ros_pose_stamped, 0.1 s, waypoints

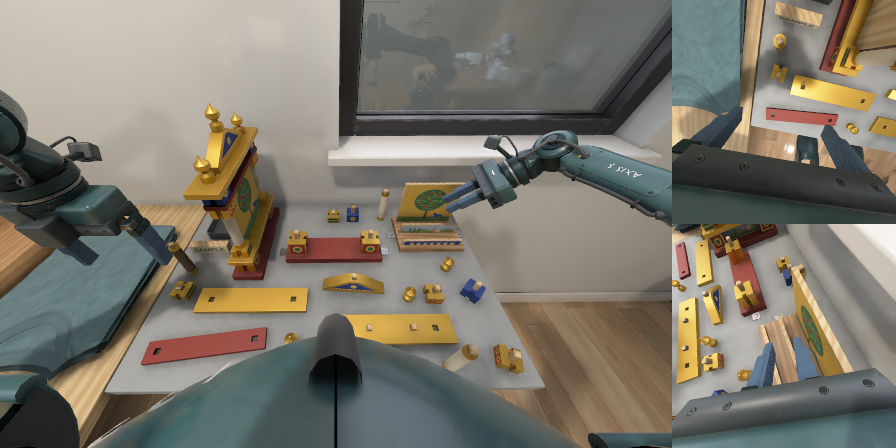R 537 -285 128, 11 69 -72, 99 -15 0, 26. L 319 329 206, 0 0 -100, 0 -100 0, 110. Base. Head 0 46. Camera 110 0 491, 70 0 -72, 0 -100 0
right_pose: {position: {x: 0.5371, y: -0.2846, z: 0.1284}, orientation: {x: -0.702, y: -0.605, z: -0.286, w: 0.244}}
right_gripper: {position: 0.0262}
left_pose: {position: {x: 0.3187, y: 0.3294, z: 0.2058}, orientation: {x: 1.000, y: 0.001, z: 0.000, w: 0.000}}
left_gripper: {position: 0.1100}
base: {forward: 0.0000, left: 0.0000, turn_left: 0.000}
head: {pan: -0.001, tilt: 0.798}

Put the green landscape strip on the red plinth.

right_pose: {position: {x: 0.5427, y: -0.3051, z: 0.1260}, orientation: {x: -0.659, y: -0.651, z: -0.269, w: 0.263}}
left_pose: {position: {x: 0.3187, y: 0.3294, z: 0.2064}, orientation: {x: 1.000, y: 0.001, z: 0.000, w: 0.000}}
base: {forward: 0.0000, left: 0.0002, turn_left: 0.000}
head: {pan: -0.006, tilt: 0.797}
